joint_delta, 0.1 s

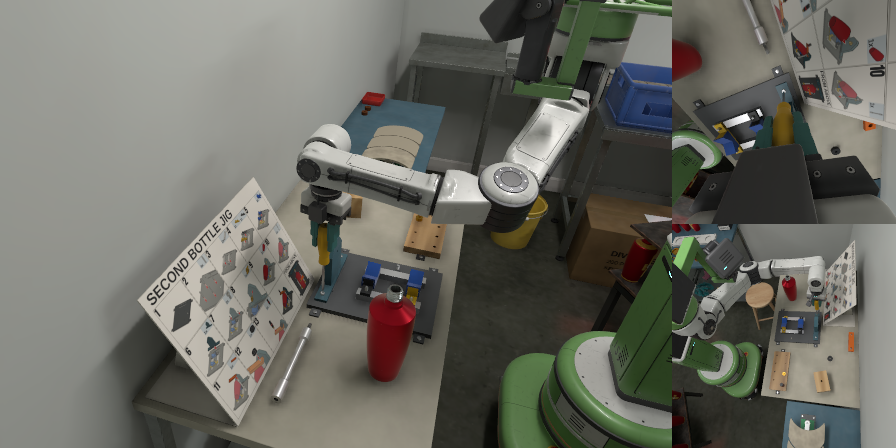R joints -77 71 82 82 -71 -95 -82, 770 293 174, 0 0 -100, 98 -19 0, 27. Torso joints 496. Base. Camera 530 1092 797, 22 -79 -57, -96 -29 4

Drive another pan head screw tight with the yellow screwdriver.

R501483479499520484299473 B500500500
